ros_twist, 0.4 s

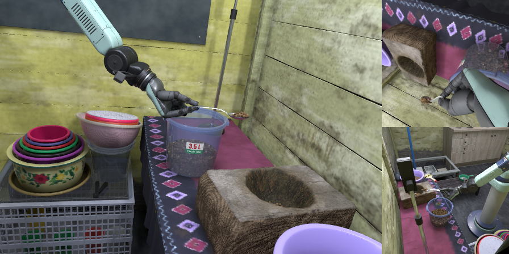R 659 26 234, 90 -42 13, 11 -8 -99, 0, tips 16 41 124, 17 51 125, 7 45 63, -10 43 56, -22 42 51. Camera 451 -744 493, 24 90 -37, 97 -21 12

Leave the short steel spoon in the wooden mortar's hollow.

twist: {linear: {x: 0.033, y: -0.188, z: -0.008}, angular: {x: 0.01, y: 0.03, z: 0.30}}
gripper: {position: 0.000}
thumb: {thumb_x: 0.000, thumb_y: 0.000, thumb_z: 0.000}
index: {index_x: 0.000, index_y: 0.000, index_z: 0.000}
middle: {middle_x: 0.000, middle_y: 0.000, middle_z: 0.000}
ring: {ring_x: 0.000, ring_y: 0.000, ring_z: 0.000}
little: {little_x: 0.000, little_y: 0.000, little_z: 0.000}
